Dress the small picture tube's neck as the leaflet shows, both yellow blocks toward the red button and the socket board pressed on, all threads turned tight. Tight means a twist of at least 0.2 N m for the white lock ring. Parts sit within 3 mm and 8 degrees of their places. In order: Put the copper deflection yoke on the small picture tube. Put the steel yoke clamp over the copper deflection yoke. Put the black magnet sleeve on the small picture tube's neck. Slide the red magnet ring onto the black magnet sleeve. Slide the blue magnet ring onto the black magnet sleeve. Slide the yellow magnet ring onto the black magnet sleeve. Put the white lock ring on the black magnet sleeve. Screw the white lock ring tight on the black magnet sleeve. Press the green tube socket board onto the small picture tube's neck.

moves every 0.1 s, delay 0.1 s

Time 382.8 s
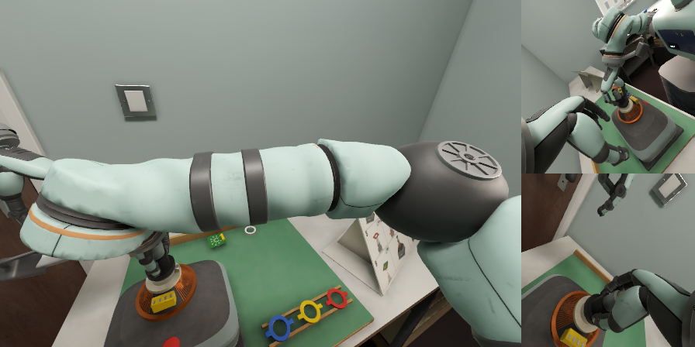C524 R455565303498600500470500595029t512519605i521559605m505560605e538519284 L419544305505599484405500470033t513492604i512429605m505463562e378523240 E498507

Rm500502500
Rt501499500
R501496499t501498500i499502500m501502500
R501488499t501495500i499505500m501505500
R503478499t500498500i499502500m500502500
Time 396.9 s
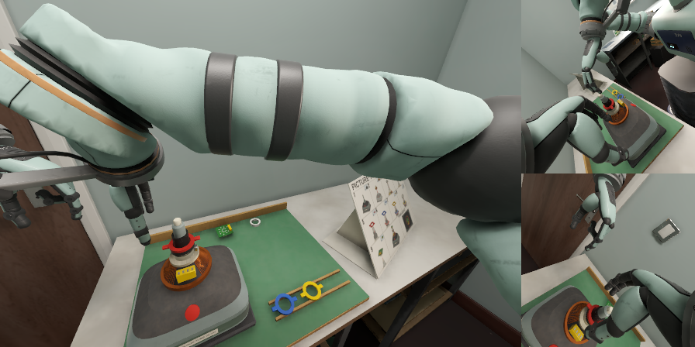C524 R455543303500600502448499585062t513502605i520576605m506576606e543510282 L418543304506599485405501470033t513492604i512429605m505463562e378524241 E498507

hold
hold
hold
hold
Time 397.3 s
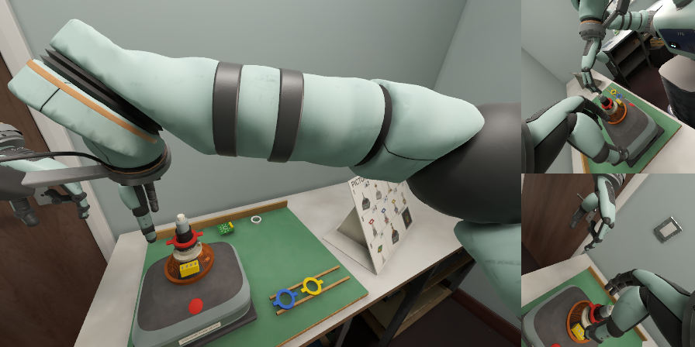C524 R456544304500600500448500585062t513502605i520576605m506576606e542510279 L419544305505598483405500470033t513492604i512429605m505463562e377523239 E498507

hold
hold
hold
hold
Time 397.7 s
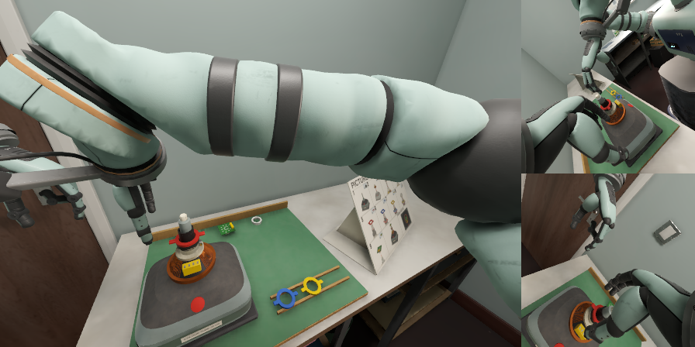C524 R456544304500600501448499585062t513502605i520576605m506576606e543510281 L419544305505599484405500470033t513492604i512429605m505463562e378524241 E498507

hold
R510499499
R522501502
R535506508
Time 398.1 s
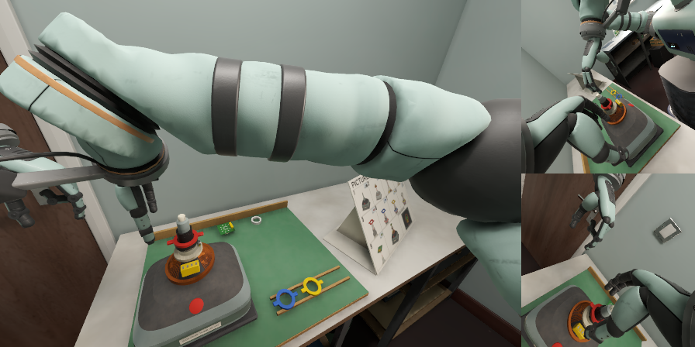C524 R457544304500600501448499585062t513502605i520576605m506576606e544510281 L419544305505599484405500470033t513492604i512429605m505463562e378523240 E498507

R544512511
R548517511
R547521511
R545524510
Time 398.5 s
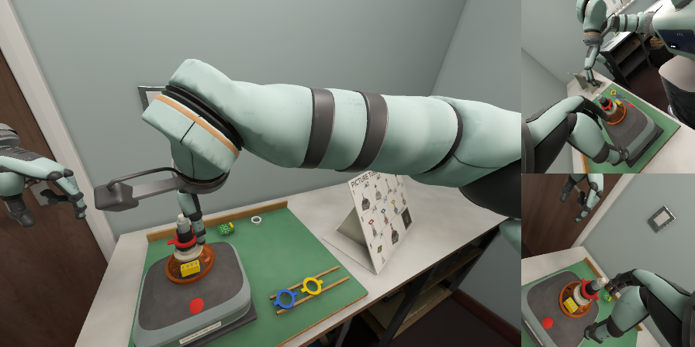C524 R475550308500600501448499585062t513502605i520576605m506576606e562513284 L419544305505599484405500470033t513492604i512429605m505463562e377523240 E498507

R543527509499501499500
R541530509
R540533509
R538536509
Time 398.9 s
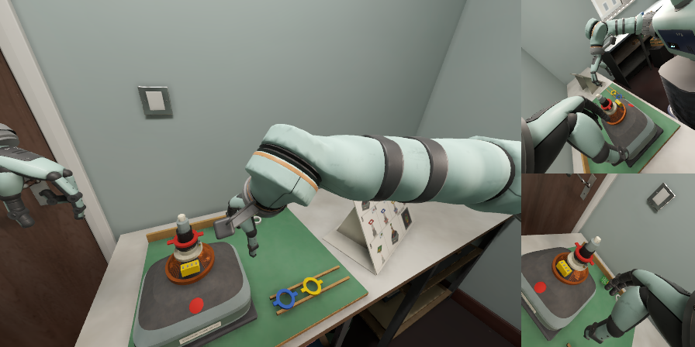C524 R494562313500600501448500586062t513502605i520576605m506576606e580521285 L418544305505599484405500470033t513492604i512429605m505463562e377524240 E498507

R535538508e530529497
R531541507e526530497
R527544506e522526496
R521545504500501500500e517524497
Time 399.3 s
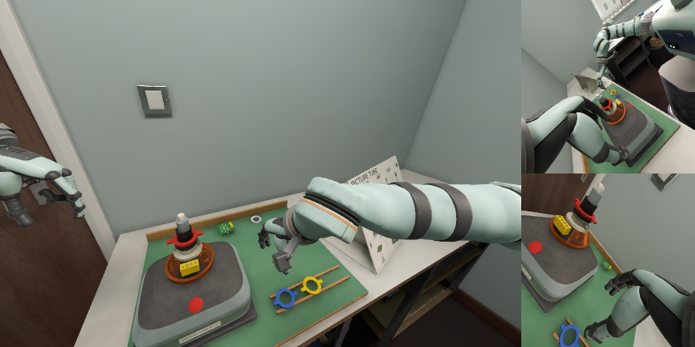C524 R509580317500600500448500586062t513502605i520576605m506576606e594533283 L418544305505599484405500470033t513492604i512429605m505463562e377523240 E498507

R516547502
R510541502
R505535500
R502525499
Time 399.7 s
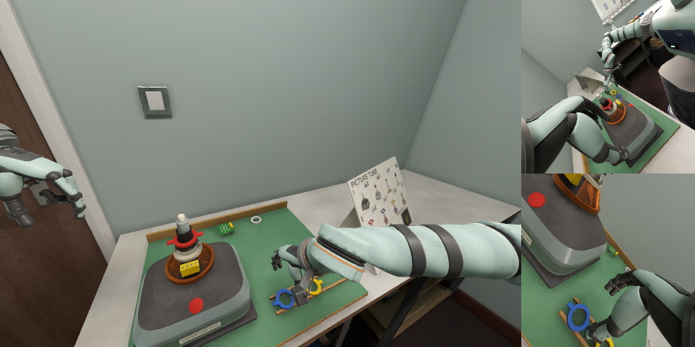C524 R516601319500600500449500586062t513502605i520576605m506576606e600544282 L418544305505599484405500470033t513492604i512429605m505463562e377524240 E498507

R501516499
R501507499
hold
hold
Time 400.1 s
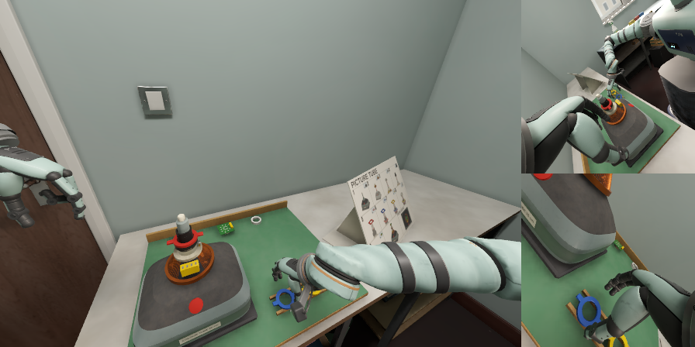C524 R516609319500600500449500586062t513502605i520576605m506576606e600549283 L418544305505599484405500470033t513492604i512429605m505463562e377523240 E498507

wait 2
R500498499
hold
R500498498
hold
R500499499
hold
R501502499
R501508499500500501500
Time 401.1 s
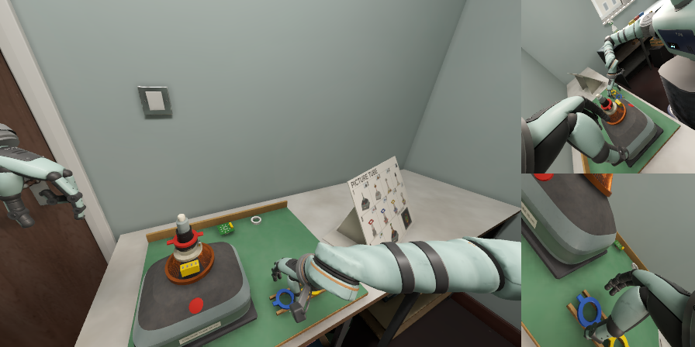C524 R516609319500600500449500586062t513502605i520576605m506576606e599549283 L418544305505599484405500470033t513492604i512429605m505463562e377524240 E498507

R501513499t500505500i500494500m500495500
R501515500
R501513499m500495500
R500509499t500504500i500495500m500495500
